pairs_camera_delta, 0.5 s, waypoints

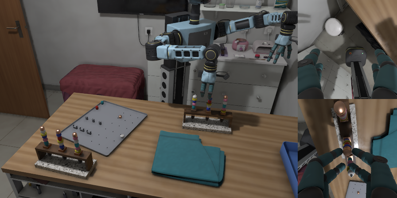R 288 -22 1221, 0 85 52, -33 49 -80, 18, tips 18 -17 130, 19 17 131, -19 11 128, -19 -12 128. L 729 -231 1372, 0 85 52, -84 29 -47, 112, tips 19 66 131, 19 -66 131, -19 -66 131, -19 66 131. Base. Camera 1657, 0 -85 -52

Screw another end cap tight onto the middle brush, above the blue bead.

R: position x=-2 y=+5 z=-6 rotation rx=+0.0 ry=-20.1 rz=-12.1 grip=+3 thumb thumb_x=+0 thumb_y=-2 thumb_z=+1 index index_x=+0 index_y=+1 index_z=+0 middle middle_x=+0 middle_y=+8 middle_z=+3 ring ring_x=+0 ring_y=-7 ring_z=+2 | L: position x=+0 y=+0 z=+0 rotation rx=-0.1 ry=+0.0 rz=+0.0 | base forward=+0 left=+0 turn_left=+0.0
